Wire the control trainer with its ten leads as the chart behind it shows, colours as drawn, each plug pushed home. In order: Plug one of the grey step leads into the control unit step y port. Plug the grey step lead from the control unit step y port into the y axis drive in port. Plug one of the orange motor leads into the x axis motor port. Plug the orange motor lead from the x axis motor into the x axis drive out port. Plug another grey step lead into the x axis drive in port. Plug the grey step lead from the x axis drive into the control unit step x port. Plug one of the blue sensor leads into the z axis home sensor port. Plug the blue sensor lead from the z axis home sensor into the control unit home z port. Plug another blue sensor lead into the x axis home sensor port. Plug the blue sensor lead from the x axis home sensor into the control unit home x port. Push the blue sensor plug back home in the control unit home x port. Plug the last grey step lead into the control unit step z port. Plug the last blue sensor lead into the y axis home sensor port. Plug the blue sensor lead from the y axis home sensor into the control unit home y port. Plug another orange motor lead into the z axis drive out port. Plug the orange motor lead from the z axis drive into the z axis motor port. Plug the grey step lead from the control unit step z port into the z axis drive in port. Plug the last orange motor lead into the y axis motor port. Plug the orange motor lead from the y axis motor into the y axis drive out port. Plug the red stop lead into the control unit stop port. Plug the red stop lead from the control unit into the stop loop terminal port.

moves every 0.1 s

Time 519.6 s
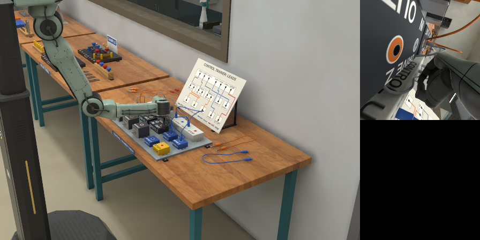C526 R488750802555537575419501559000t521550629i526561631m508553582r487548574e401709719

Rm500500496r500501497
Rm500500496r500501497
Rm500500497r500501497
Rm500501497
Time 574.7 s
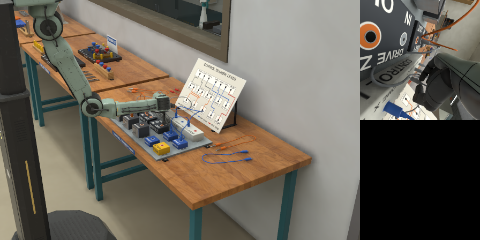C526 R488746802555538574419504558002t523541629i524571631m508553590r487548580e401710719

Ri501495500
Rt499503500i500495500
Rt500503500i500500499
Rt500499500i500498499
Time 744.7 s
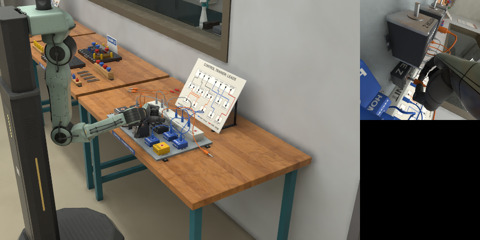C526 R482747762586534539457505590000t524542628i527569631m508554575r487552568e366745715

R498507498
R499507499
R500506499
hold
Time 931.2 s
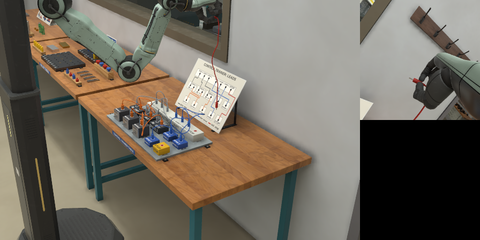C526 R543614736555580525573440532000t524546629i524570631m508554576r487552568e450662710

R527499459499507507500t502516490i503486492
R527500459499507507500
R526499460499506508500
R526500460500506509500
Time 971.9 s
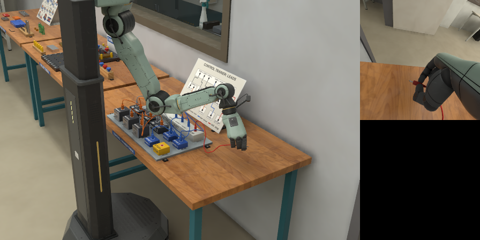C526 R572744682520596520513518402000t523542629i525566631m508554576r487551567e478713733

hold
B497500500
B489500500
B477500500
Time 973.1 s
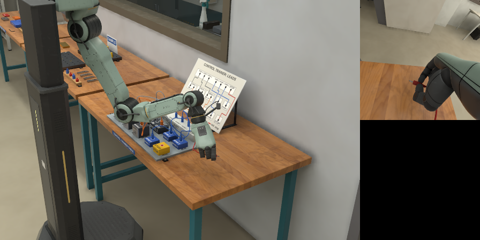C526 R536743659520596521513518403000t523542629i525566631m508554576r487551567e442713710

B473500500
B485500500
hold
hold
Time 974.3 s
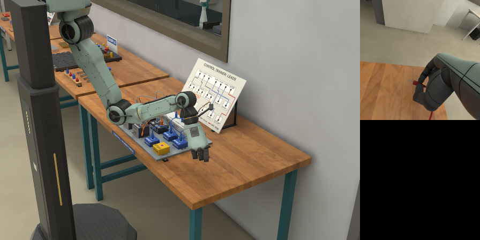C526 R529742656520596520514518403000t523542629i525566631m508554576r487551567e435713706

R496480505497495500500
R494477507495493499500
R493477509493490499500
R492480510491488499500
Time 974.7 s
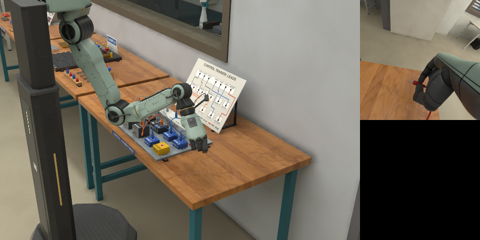C526 R527732659519597515525510404000t523542629i525566631m508554576r487551567e433714707

R491484510490486498500t502510496i502490494
R491487510490486498500t502512495i502488493
R492489510490486498500t503514494i503487492
R492490510490486498500t503513494i503488492
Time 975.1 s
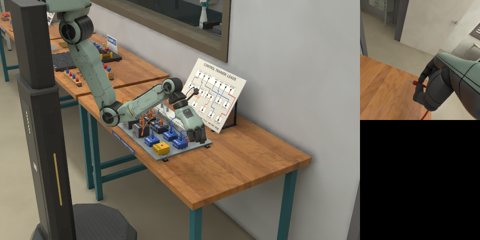C526 R523726662520598504544494411000t523542629i525566631m508554576r487551567e426718712

R491491510490486499500i503487492
R490492511490486499500t502515492i502485490
R490493511490486498500t502517491i500483488
R491494511490486498500t502513494i501487492m500500499
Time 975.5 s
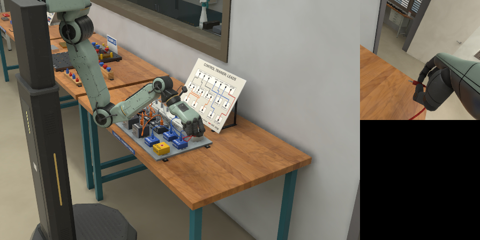C526 R520722666522597494560481422000t523542629i526566632m508554576r487551567e417721715

R491494510490486498500t503513493i502487491
R491495511491486498500t503512494i503488493
R490495511490486498500t502513493i503487492
R490495511490486498500t502515492i502485490
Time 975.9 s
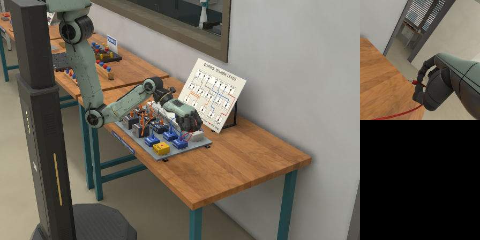C526 R515719671528594483576467444000t524542629i529565632m508554575r487551567e406724719

R491496511490486498500t502517491i499483488
R491497511490486498500t502515492i502486490
R490497511491486498500t503516491i503484490
R490497511491486498500
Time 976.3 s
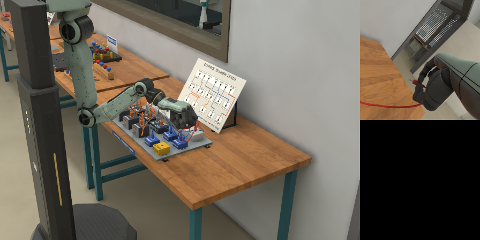C526 R511717676536590475584458467000t524542629i526566631m508554575r487551567e397725723

R490498511490486498500i502484489
R491498511490486498500
R491499511490486498500
R491499511490486499500
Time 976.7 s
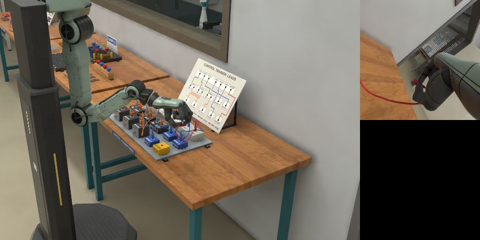C526 R507716680544584470587452493000t524542629i525565631m508554575r487551567e388725726

R490499511490486499500
R490499511490486498500
R490500511490485498500
R491500510490485499500
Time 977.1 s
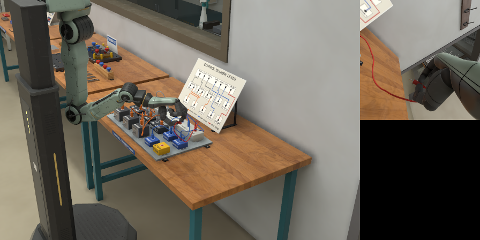C526 R503715685553578467585451520000t524542629i525565631m508554575r487551567e381724730

R491501510491486499500
R491501511491486498500
R491501511490486498500
R491501511490486499500
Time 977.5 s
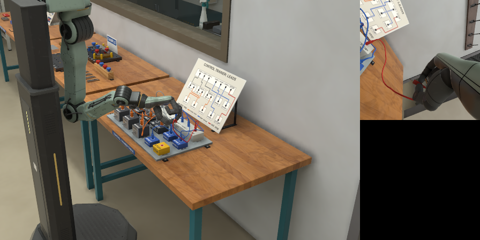C526 R500715690562571468576453545000t524542629i525565631m508554575r487551567e378724734

R491502511490486499500
R491502510490486498500
R491502510490486498500
R491503510490486499500
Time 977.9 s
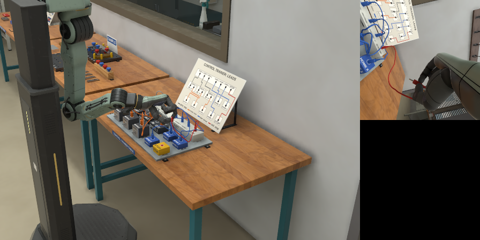C526 R496716695571564472563460566000t524542629i525565631m508554575r487551567e377723736

R491504510490486499500
R491504510490486499500
R491504510490485499500
R492505510490485499500t502517491i503485491
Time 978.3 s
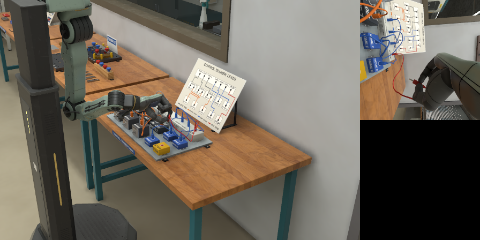C526 R492717700578558478545471584000t524542629i525565631m508554575r487551567e378724737

R492506509490486499500
R492506509490486499500
R492507509490486499500
R492509509490486500500
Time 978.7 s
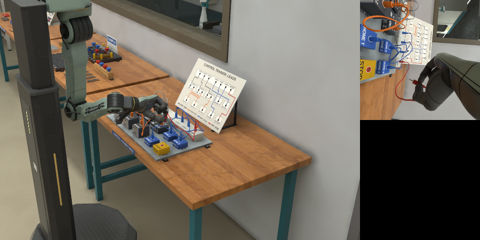C526 R488719704584553487525484595000t524542629i525565631m508554575r487551567e379724736

R493511508490487500500
R494514507492488499500
R495519506493490499500
R496524504495493500500
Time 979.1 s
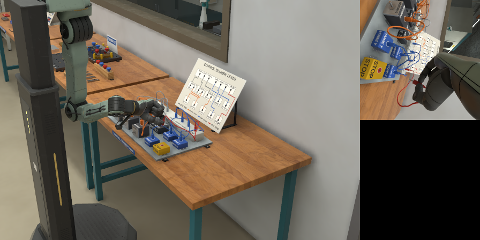C526 R486726708586550495508497600000t524542629i525565631m508554575r487551567e380724736

R497527503497495500500t501513493i502488493
R499525501t501508496i501492496r500501499
R500522500499499501500i500492495r500501500
R499515500t501510495i499490494
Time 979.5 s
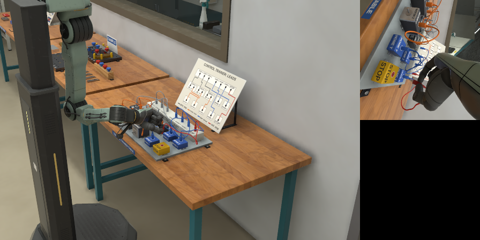C526 R485737708587550498503500600000t524542629i526566631m508554575r487552567e378723738

R499509500t501508496i501492495
R500504500i501493496
R500502500
hold
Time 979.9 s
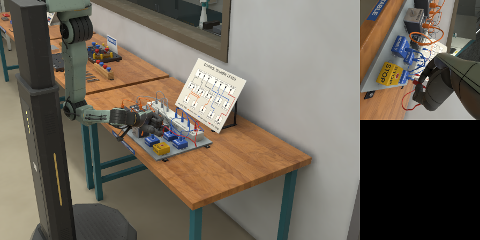C526 R485739708586550498502500600000t524542629i525566631m508554575r487552567e378723738

R500500500
hold
hold
R499503501499502498500
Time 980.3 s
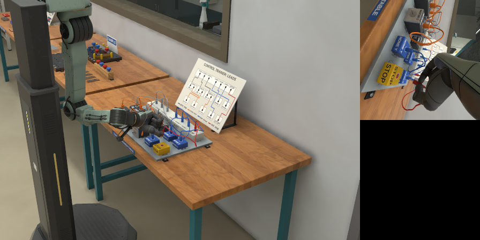C526 R485739708586550498503500600000t524542629i525566631m508554575r487552567e378723738

R499506501498503495500
R498510502497504492500
R498513502495505489500
R497515502495505489500t501509495i502492495m500500501
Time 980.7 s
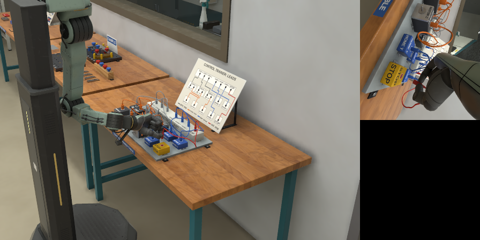C526 R485743709591540490509504600000t524542629i525566631m508554575r487552567e372721744

R497514502496505491500t501510494i502490494
R498509501497503494500t501512494i502489493
R499505501498502497500t500508496i501492496
R500502500t501508496
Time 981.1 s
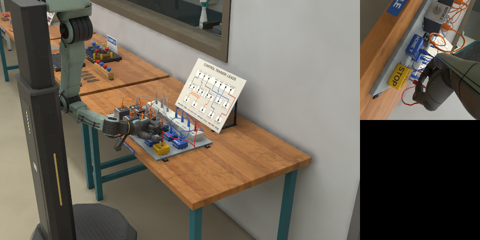C526 R484747709594530485514507599000t524542629i525566631m508554576r487552567e367719749

hold
hold
R500501500501500500500
hold
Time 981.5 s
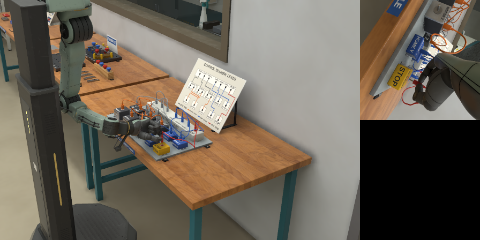C526 R484747709594530484515507599000t524542629i525566632m508554576r487552567e367719749

R500501499501500499500
R500502499502500499500
R500504500
R500504500
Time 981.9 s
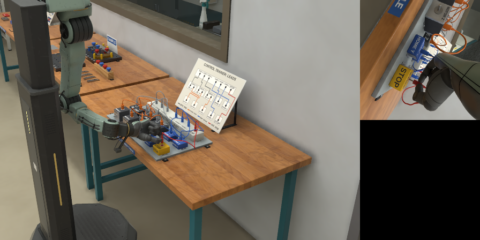C526 R484748709594530485515505599000t524542629i525566632m508554576r487552567e368720749

R500504500
R500504500
R500505500t501509496i502492495
R500506500t501510495i502490494
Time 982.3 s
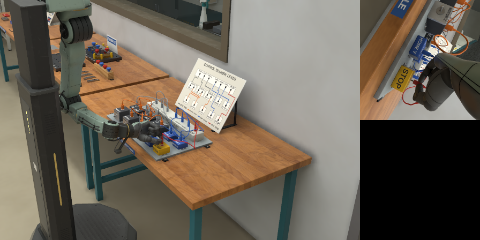C526 R484749709594529485515505599000t523542629i525566632m508554576r487552567e368720749

R500506500t502512494i503488493
R500504500t502514493i503487492
Rt502515492i502485490
R500504499t503516492i498481487
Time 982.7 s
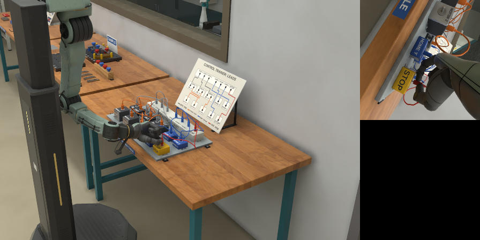C526 R484751709594529485515505599000t522543629i531567633m508554576r487552567e368720749

hold
Ri502483489
Rt505515492i503485490
Rt505510495i502489493m500500499
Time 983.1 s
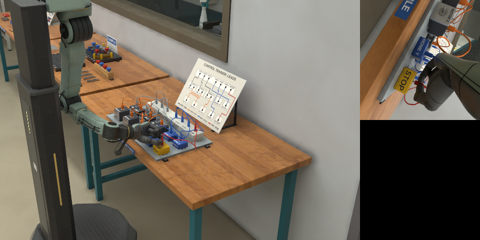C526 R484751709594529485515505599000t522543629i526566632m508554576r487552567e368720749

hold
Rt504511494i501488492
Rt503509496i502491495
Rt503508496i502492495
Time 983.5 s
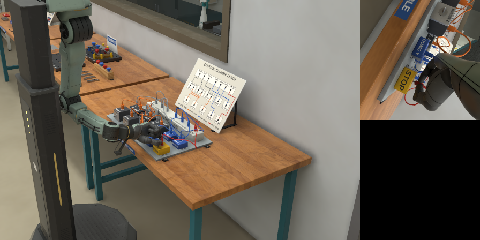C526 R484751709594530485515505599000t523542629i525566631m508554575r487552567e368720749

hold
Rt502505498i501495497
Rt500501499i500499499
R500501500t500499500i499500500
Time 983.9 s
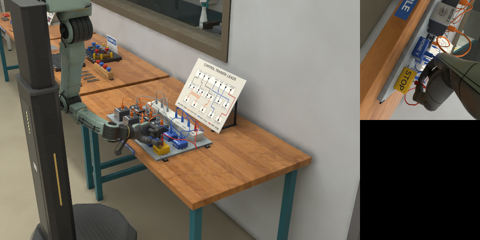C526 R484751709594530485515505599000t523542629i525566631m508554575r487552567e368720749

Ri500501500
Rt500499500i500501500
Rt500499500i500502500
Rt500496500i499504500
Rt500494500i499508500m500499505r500498504
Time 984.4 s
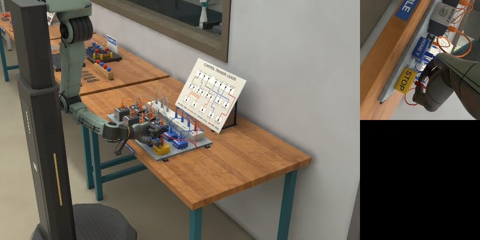C526 R484751709594530485515505599003t523540629i524569631m508554575r487552567e368720749

Rt499496500i499506499m500498509r500498506
Rt500499500m500498509r500499506
Rt499502500m500500507r500499507
Rm500501505r500499506
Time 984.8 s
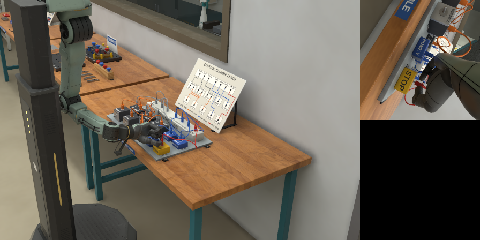C526 R484751709594530485515505599008t522536629i524575631m508552585r487550575e368720749

Rt500502500m500500503r500498505
R500499500m500500503
R501496500
R501493499
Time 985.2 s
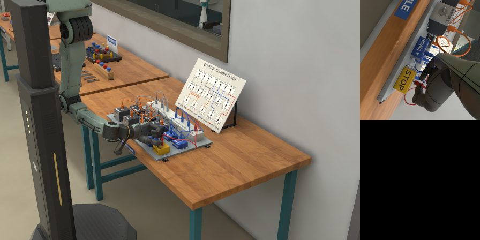C526 R484751709594530485515505599006t522538629i524575631m508552589r487548579e368720749

R501491498
R502491498
R502493499
hold
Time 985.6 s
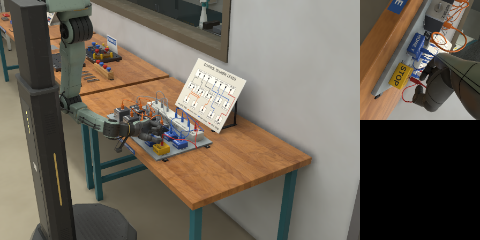C526 R485747708594530485515505599006t522538629i524575631m508552590r487548580e368720748

R500499500
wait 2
Rt500501500i500498500
Rt500504500i501495500
hold
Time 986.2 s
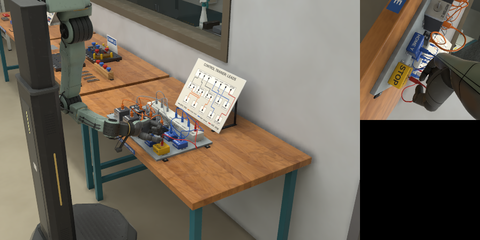C526 R485747708594529485515505599004t522539629i524573631m508552590r487548580e368720748

Rt500504500i501495500
Rt500503500i500495500
Rt500503500i500495500
Rt500504500i501495500
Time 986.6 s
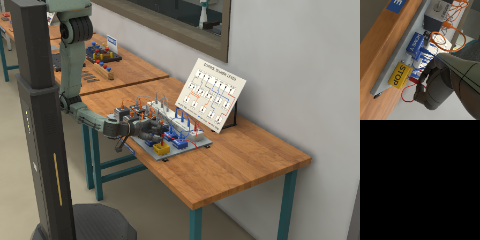C526 R485747708594530485515505599000t522544629i525566631m508552590r487548580e368720748

Rt500500499i500499499
Rt501507496i502492496m500500498r500500498
Rt502514492i503486492m500499496r500500496
Rt502518490i503483489
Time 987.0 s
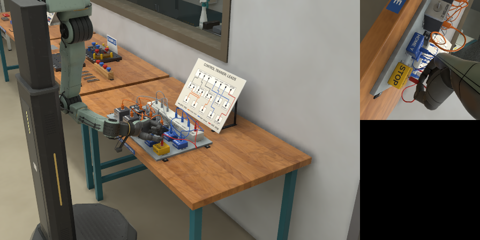C526 R485747708594530485515505599000t523545628i525565631m508552588r487548577e368720748

R500501500m500500496r500500496
R500503500m500500496r500500497
R499506500m500500496r500500497
R499508500i503483489m500500496r500501497
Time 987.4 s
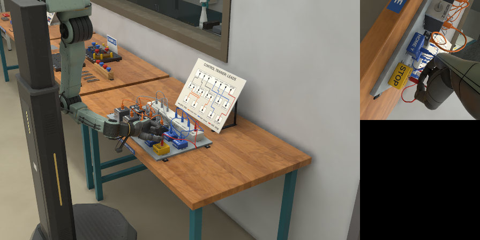C526 R485747708594529485515505599000t522547627i525565631m508552582r487548573e368720748

R499509499m500500496r500501497
R499511499
R499511500m500501497r500501497
R499511500
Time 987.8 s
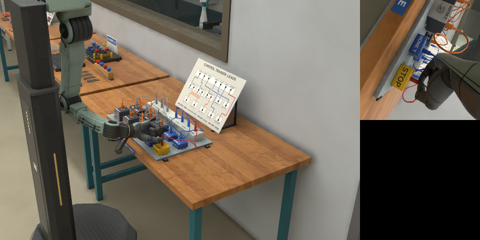C526 R485749708595529485515505599000t520547627i525565631m508552578r487550569e368720748

R499512500
R499512500m500501498r500502499
R499512500
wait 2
Rt505514492i504483489m500500501
R499511500t504507496i502492493m500499504r500498503
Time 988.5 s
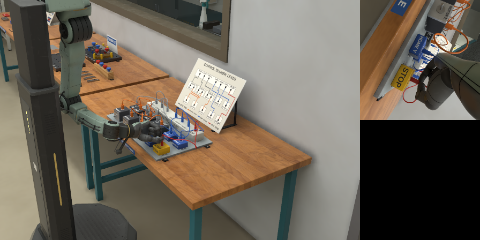C526 R485749708595529485515504599000t520547627i525566631m508554575r487552567e368720748

R499509500t503494502i500505498m500501508r500499506
R499508500t502488502i498512499m500499512r500497509
R499505500t503486502i499512500r500497508
R499497499t502490501i499508501r500499506
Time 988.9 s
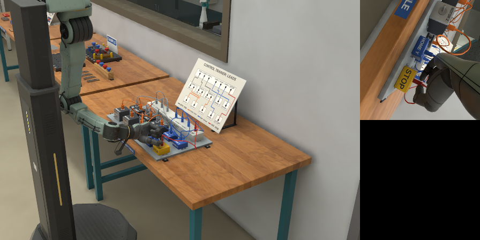C526 R484751708594530485515505599008t522537629i523576630m508552588r487548577e368720748

R496494499t501497500i500502500m499500502
R494494499
R492495497t500502500i500499500m500500501
R489494496
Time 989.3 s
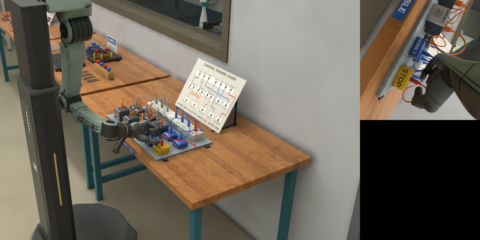C526 R482748707594530485515505599012t523534629i523579630m508552589r487549580e369719750

R487490494
R487486493
R487481493
R488475492
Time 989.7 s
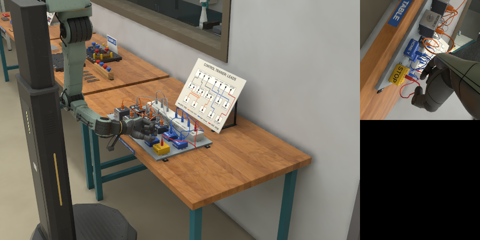C526 R476742705594529485514505599011t523535629i523578630m508552590r487549580e371719754

R491469491
R495464491
R499460490
R504458488
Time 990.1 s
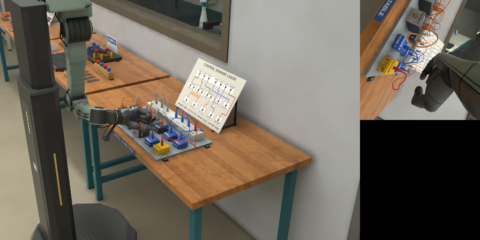C526 R473727700594530484515505599011t523535629i523578630m508552590r487549580e375720752

R509457485
R514457482
R517459479
R519462477
